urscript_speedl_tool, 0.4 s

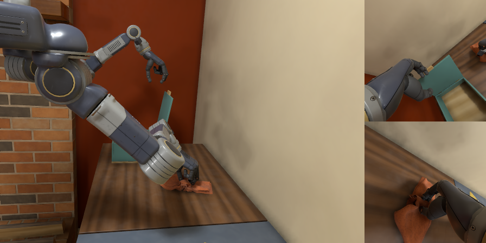R 54 469 918, 0 100 1, 100 0 -7, 10, tips 14 30 124, 23 54 126, 6 56 124, -10 40 60, -21 40 55. L -119 108 1239, 0 100 0, -99 0 -11, 40, tips 15 -19 124, 23 -74 125, 6 -74 125, -10 -40 67, -21 -39 60. Base. Camera 1270, 2 24 97, 100 -8 0

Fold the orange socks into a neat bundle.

speedl(in_tool([0.001, -0.002, -0.015, 0.00, 0.00, 0.00]), a=5) # right
rq_move(255) # right
set_thumb([0.000, 0.000, 0.000]) # right
set_index([0.000, 0.000, 0.000]) # right
set_middle([0.000, 0.000, 0.000]) # right
set_ring([-0.002, 0.004, -0.004]) # right
set_little([-0.001, 0.003, -0.005]) # right
speedl(in_tool([0.000, 0.000, 0.000, 0.00, 0.00, 0.00]), a=5) # left
rq_move(149) # left
set_thumb([0.000, 0.000, 0.000]) # left
set_index([0.000, 0.000, 0.000]) # left
set_middle([0.000, 0.000, 0.000]) # left
set_ring([0.000, 0.000, 0.000]) # left
set_little([0.000, 0.000, 0.000]) # left
set_base([0.000, 0.000, 0.000])
